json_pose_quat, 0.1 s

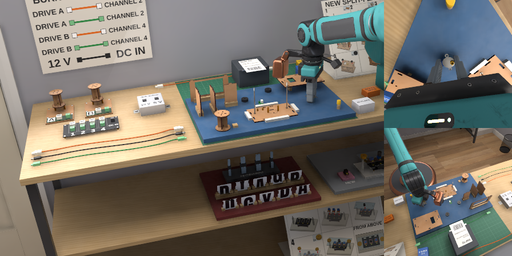R 598 269 40, 0 0 -100, -95 32 0, 30. Camera -995 382 808, 86 17 -48, 15 -99 -8
{"arm": {"position": [0.598, 0.269, 0.040], "rotation": [0.001, 0.585, -0.811, 0.000], "gripper": 0.030}}

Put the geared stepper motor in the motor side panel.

{"arm": {"position": [0.598, 0.270, 0.067], "rotation": [0.000, 0.585, -0.811, 0.001], "gripper": 0.000}}
